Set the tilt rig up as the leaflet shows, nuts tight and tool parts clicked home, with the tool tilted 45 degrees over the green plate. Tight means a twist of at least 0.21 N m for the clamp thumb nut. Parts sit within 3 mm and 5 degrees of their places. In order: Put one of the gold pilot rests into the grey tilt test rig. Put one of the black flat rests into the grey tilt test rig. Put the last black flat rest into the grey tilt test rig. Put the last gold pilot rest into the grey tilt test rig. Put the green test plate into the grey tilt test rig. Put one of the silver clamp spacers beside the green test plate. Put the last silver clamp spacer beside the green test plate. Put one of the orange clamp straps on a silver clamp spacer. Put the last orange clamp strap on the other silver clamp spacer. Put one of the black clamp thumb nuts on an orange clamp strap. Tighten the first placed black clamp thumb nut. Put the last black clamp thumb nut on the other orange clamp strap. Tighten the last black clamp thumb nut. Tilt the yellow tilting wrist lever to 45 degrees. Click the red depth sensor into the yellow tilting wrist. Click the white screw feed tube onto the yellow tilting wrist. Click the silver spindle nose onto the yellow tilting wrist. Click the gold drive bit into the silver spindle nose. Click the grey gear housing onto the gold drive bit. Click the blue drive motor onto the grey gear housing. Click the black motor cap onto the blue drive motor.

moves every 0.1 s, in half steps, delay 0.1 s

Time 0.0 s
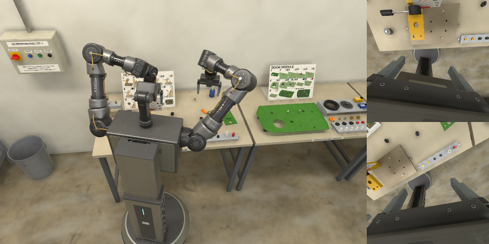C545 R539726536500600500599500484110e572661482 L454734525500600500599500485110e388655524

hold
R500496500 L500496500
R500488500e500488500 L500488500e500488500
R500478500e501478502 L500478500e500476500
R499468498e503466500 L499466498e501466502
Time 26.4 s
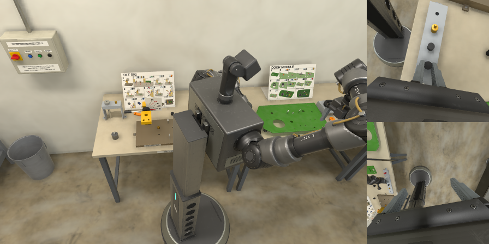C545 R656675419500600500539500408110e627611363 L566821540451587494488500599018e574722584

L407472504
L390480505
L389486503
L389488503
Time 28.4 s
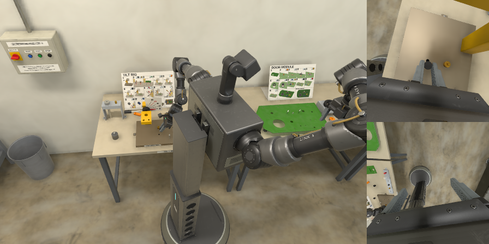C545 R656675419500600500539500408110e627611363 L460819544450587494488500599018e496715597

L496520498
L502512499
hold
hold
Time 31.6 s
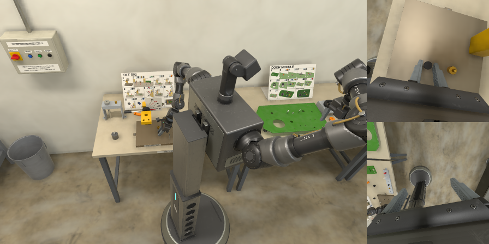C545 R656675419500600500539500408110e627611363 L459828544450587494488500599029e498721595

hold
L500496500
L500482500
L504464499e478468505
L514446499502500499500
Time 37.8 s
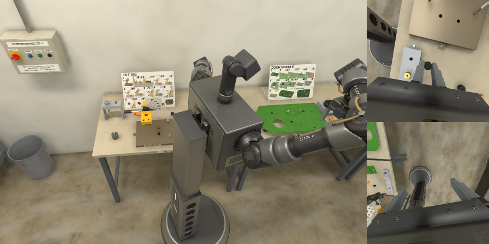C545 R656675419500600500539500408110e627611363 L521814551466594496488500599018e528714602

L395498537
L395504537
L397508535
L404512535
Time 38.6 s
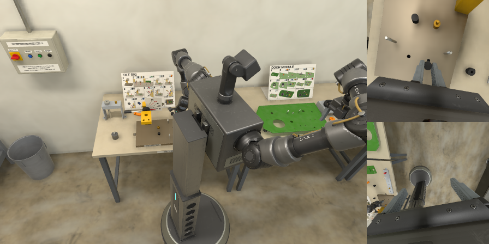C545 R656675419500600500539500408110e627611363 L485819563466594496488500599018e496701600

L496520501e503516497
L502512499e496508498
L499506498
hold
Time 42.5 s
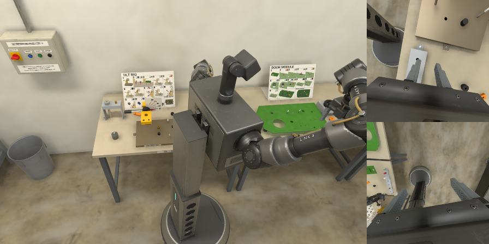C545 R656675419500600500539500408110e627611363 L532812542467594496488500599035e544722597

L552530475
L527534486
L511526494
L500516500
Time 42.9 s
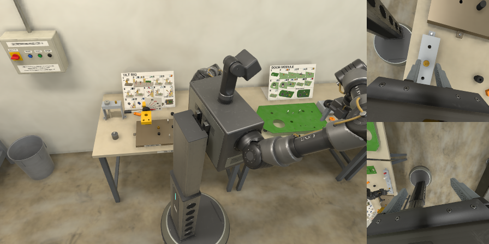C545 R656675419500600500539500408110e627611363 L542818537466594496488500599035e553726592

hold
L500502500500498500500
hold
hold
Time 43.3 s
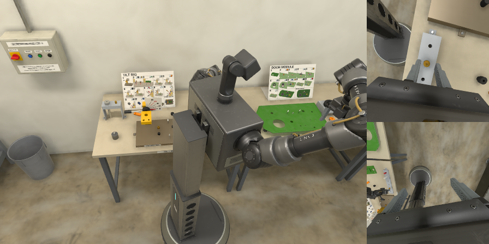C545 R656675419500600500539500408110e627611363 L541819537466594496487500599035e552726592

L500500500
hold
hold
hold
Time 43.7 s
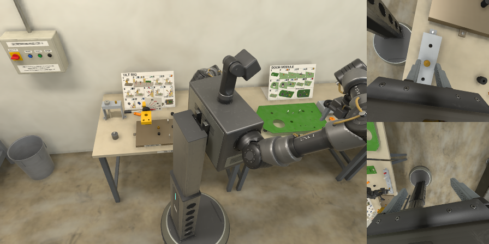C545 R656675419500600500539500408110e627611363 L542819537466594496487500599035e552726592

L500508500
L500518500
L500532500
L498540501
L500532500
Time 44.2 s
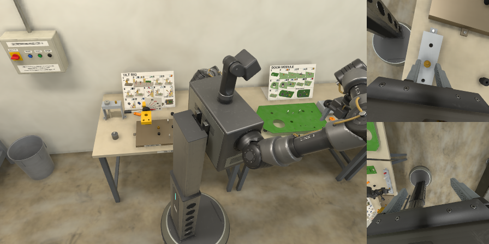C545 R656675419500600500539500408110e627611363 L542823537466594496487500599035e552728591

L500522500
L502512499499502498500
hold
L500502500500500500500
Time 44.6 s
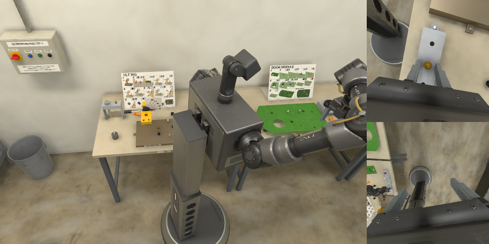C545 R656675419500600500539500408110e627611363 L542829537466594496488500599035e551731590

L498500501
L498500501500500500475
hold
hold
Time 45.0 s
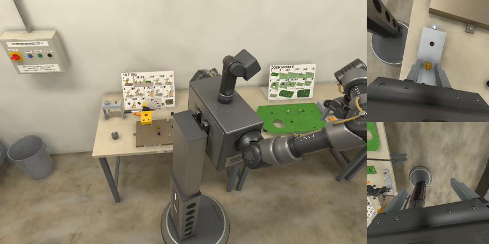C545 R656675419500600500539500408110e627611363 L541829537466594496488500599035e551731590

hold
hold
hold
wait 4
L500486500
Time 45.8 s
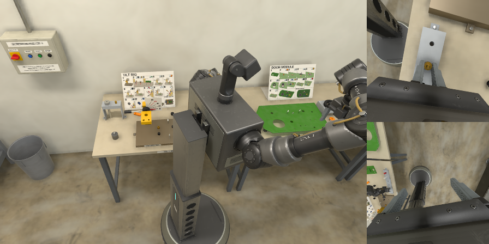C545 R656675419500600500539500408110e627611363 L541829537466594496488500599018e551731590

L497468500
L488452502
L471446506
L442454511
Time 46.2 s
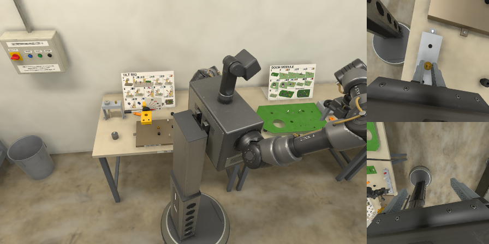C545 R656675419500600500539500408110e627611363 L539820538466594496488500599018e549727593

L416466514
L403476517e421478526
L400484517
L400490517
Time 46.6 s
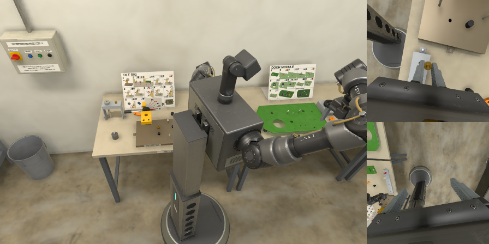C545 R656675419500600500539500408110e627611363 L523815541466594496488500599018e538723597

L400496517
L402502519
L403506517
L406512518
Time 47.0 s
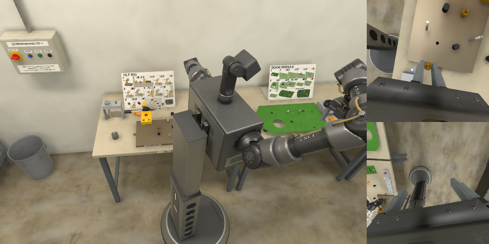C545 R656675419500600500539500408110e627611363 L500815545466594496488500599018e510715600

L417520516
L440528513
L467534507
L487528503
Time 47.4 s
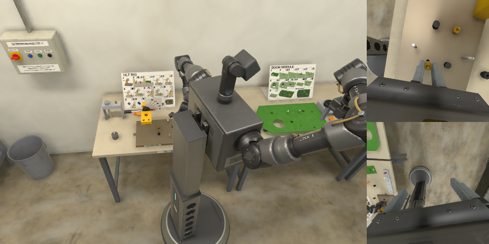C545 R656675419500600500539500408110e627611363 L487820547466594496488500599018e500711599

L497520500
L500510500
L500504500
hold
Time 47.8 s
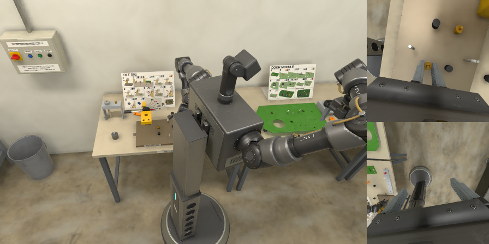C545 R656675419500600500539500408110e627611363 L486823548466594496488500599018e501713599

hold
hold
L502500499
hold
hold
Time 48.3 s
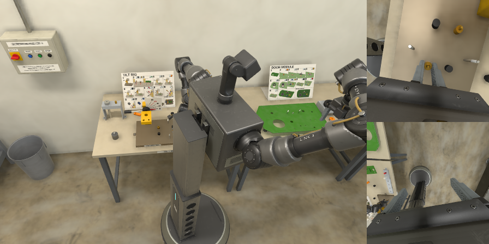C545 R656675419500600500539500408110e627611363 L486823548466594496488500599018e501714599

hold
L500504500
L500510500
L500512500
L500510500
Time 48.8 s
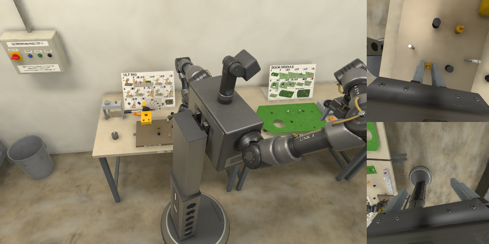C545 R656675419500600500539500408110e627611363 L486825547466594496488500599018e501715598

L500508500
L499510498e513508500
L499510498e512510498
L502510499
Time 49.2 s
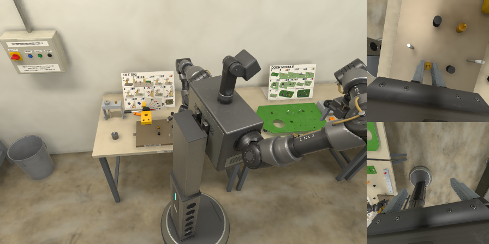C545 R656675419500600500539500408110e627611363 L486827547466594496488500599018e502716598

L500510500
L500508500
L500506500
hold
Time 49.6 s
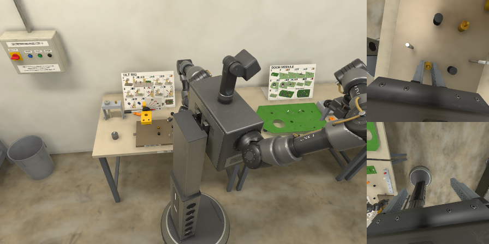C545 R656675419500600500539500408110e627611363 L486829548466594496488500599018e503718598

hold
hold
L500500500
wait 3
L500500500500500500514
L500500500500500500511
hold
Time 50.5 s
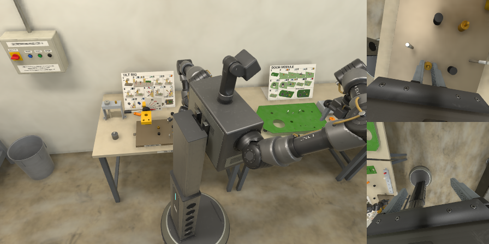C545 R656675419500600500539500408110e627611363 L486829548466594496488500599024e503718598

hold
L500496500
L500482500
L506466501
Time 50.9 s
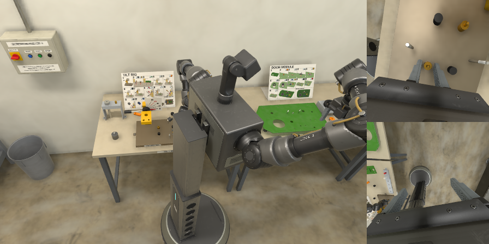C545 R656675419500600500539500408110e627611363 L486827548466594496488500599029e503717598

L519454508500500497500
L540450517502498493500
L572460531504498489500
L597474542504498486505
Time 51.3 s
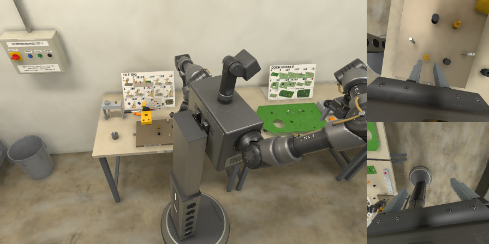C545 R656675419500600500539500408110e627611363 L494818551471596497487500599029e500708600

L607486549504496483500
L610490549504496483500
L612494548505496481500
L612496548505496478500
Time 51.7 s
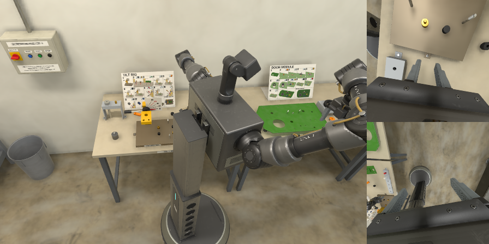C545 R656675419500600500539500408110e627611363 L514816560481598499485498599034e502705601

L610496549505496478500
L612498548505496478500e524494507
L612500548505496478500e525496508
L612500548505496478503e524500507
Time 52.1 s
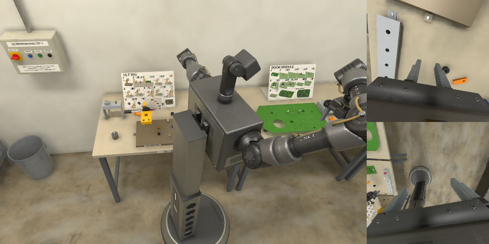C545 R656675419500600500539500408110e627611363 L537815570497600502482498598034e506703603

L613500550504496476500e524504504
L609502548504496476500
L612504548504496476496
L609506548505496478500
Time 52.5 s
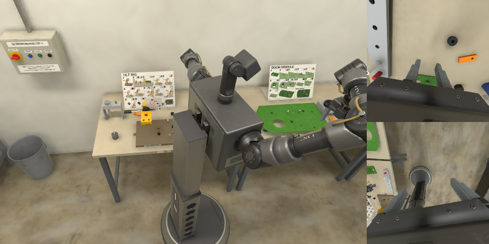C545 R656675419500600500539500408110e627611363 L564816581515599505478499598037e513705603

L610506549503496479500
L608510546503496482500
L601514544504496483500
L589518539503498485500e550522495
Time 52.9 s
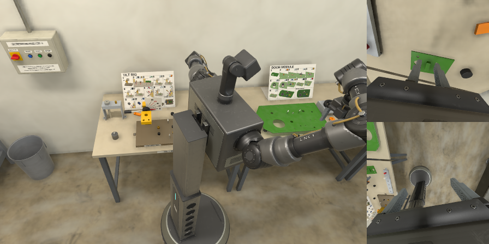C545 R656675419500600500539500408110e627611363 L586818591528596508475499597032e522710603

L565526529501498489500
L545530520502500493500
L519528508
L504520502
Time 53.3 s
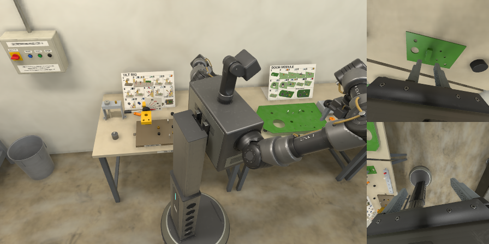C545 R656675419500600500539500408110e627611363 L597823596533594509475500597032e529713602

L498512501
hold
hold
L499500498
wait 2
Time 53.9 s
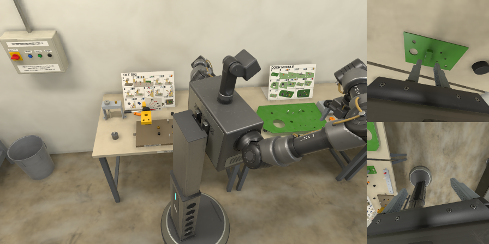C545 R656675419500600500539500408110e627611363 L597825596533594509475500597032e530715601

hold
L500506500
L500514500
L500526500
L500532500499498498500
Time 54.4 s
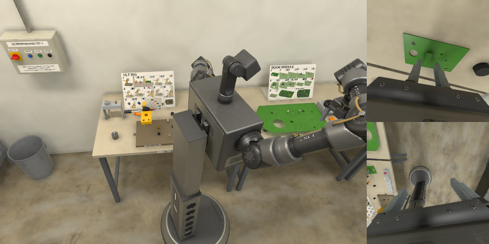C545 R656675419500600500539500408110e627611363 L597828596533594509475500597032e531717601

L499530498
L502518499
L500508500
L500504500
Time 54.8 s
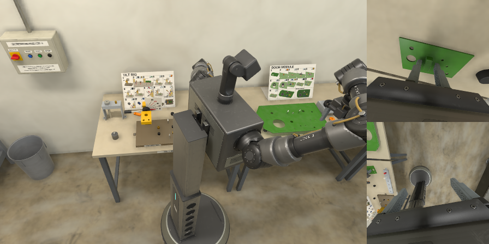C545 R656675419500600500539500408110e627611363 L597832596533594508474501597032e532720599

hold
hold
L500500500500500500476
hold
hold
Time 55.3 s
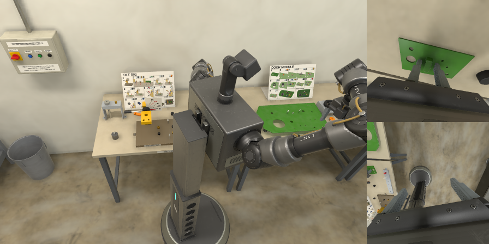C545 R656675419500600500539500408110e627611363 L597833596533594508474500597030e532720599

hold
hold
hold
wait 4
L496484498
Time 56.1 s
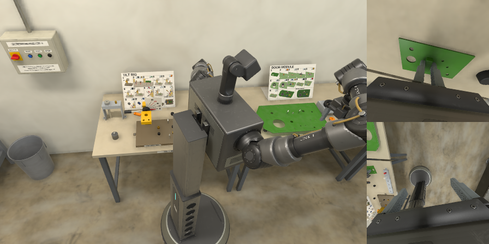C545 R656675419500600500539500408110e627611363 L597833596533594508474500597015e532720599

L489468496500498500500
R499500498 L467458488498490501500
L441458479498484504500
L416460470498478504500
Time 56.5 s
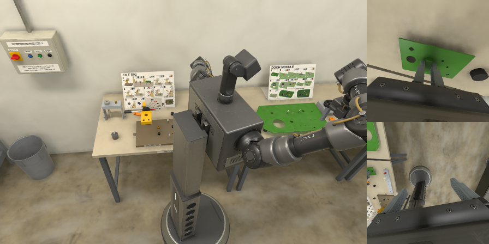C545 R656675419500600500539500408110e627611363 L590826593531594510468501595015e526715602

L400464466497474503500
L396468464495470504500
L391468462497466505500
L394472463497464505500
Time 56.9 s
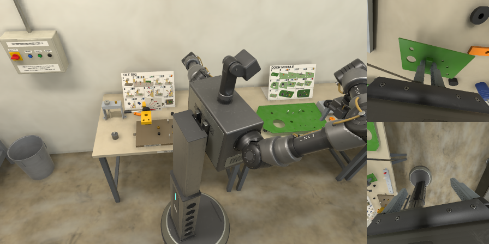C545 R656675419500600500539500408110e627611363 L569818586526595514449501586015e511708602

L391474462498462504500
L393474464498460504500
L390476464500458503500
L390478464500458503500
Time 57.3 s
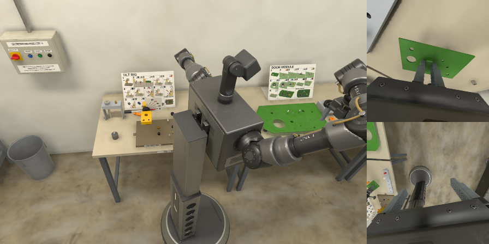C545 R656675419500600500539500408110e627611363 L549814580520596519429501570015e501703602

L391480462500458503500
L391482462501458502500
L390484461503458500500
L394486463503462500500
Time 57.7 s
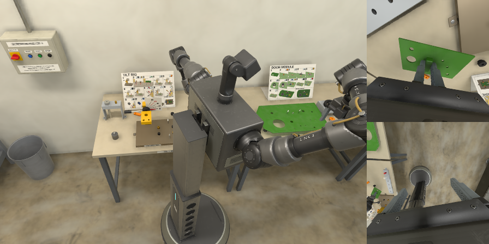C545 R656675419500600500539500408110e627611363 L526810572512596524411500545015e492698600

L400486466503464500500
L398490467504464499500
L399494469506466501500
L397500468507466499500e464574465
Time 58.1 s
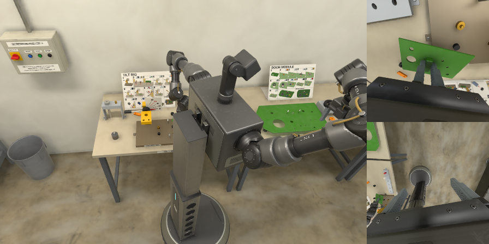C545 R656675419500600500539500408110e627611363 L502807563504596528401499517015e487706596

L395506467507466499500e449564454
L394516465507470499500e443552449
L407526468506474498500e448540452
L429538473506478498500e454532460
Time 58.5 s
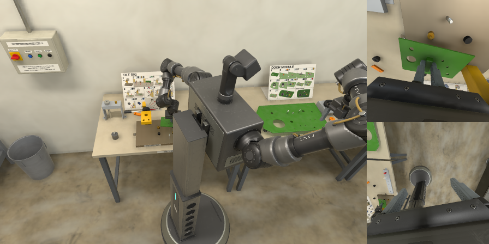C545 R656675419500600500539500408110e627611363 L480810557498594533400500495015e476716587

L458548483504484499500e468526467
L481544492e485516481
L496530498e494508492
L502514499
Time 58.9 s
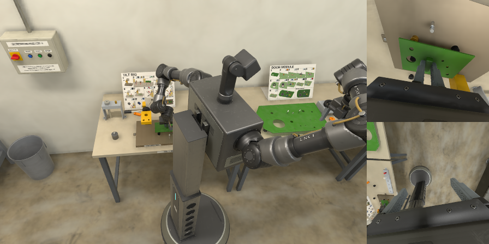C545 R656675419500600500539500408110e627611363 L474819554496594534401500488015e472720582

L502506499500498500500
hold
L500500500
hold
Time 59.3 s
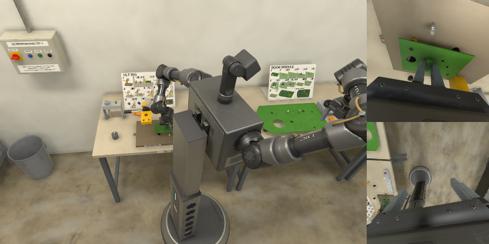C545 R656675419500600500539500408110e627611363 L474819554496594534401500487015e472721582

hold
hold
L502502499
L504506499
L504508499500502500500
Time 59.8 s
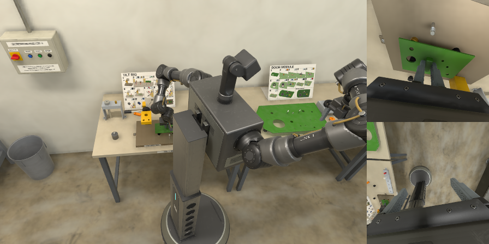C545 R656675419500600500539500408110e627611363 L475820554496594534401500488015e472721582

L503510500
L500510500
L500510500
L500508500
